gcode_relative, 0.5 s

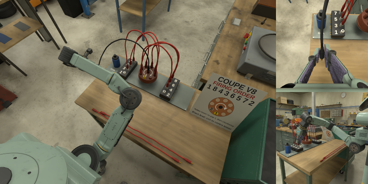R 667 324 178, 50 2 -87, 4 -100 0, 14. Base. Camera 320 -214 851, 42 27 -86, 53 -85 -1

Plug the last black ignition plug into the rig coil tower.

G91 G1 X81.1 Y0.7 Z21.8 A1.9 B-31.6 C1.8 S0.0
